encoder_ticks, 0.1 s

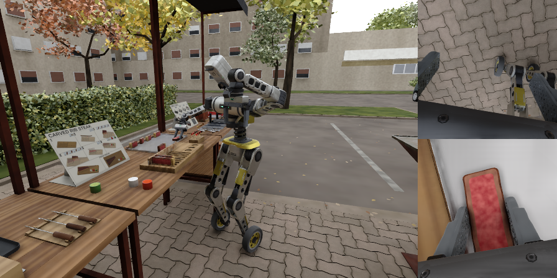R joints 96 141 -119 108 -61 49 -74, 176 -521 24, 60 24 -77, 37 -93 0, 44. L joints 120 58 -97 71 -81 113 -166, 464 419 323, 0 0 -100, 0 -100 0, 110. Torso joints 397. Base. Camera 1239 1118 518, -64 -73 -26, -75 66 -1
3143,3655,695,3276,1349,2602,1206,44,3415,2705,945,2853,1130,3331,160,110,397,0,0,2048

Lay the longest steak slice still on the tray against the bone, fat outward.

3143,3655,696,3276,1349,2602,1206,40,3415,2704,945,2853,1130,3332,160,110,397,0,0,2048
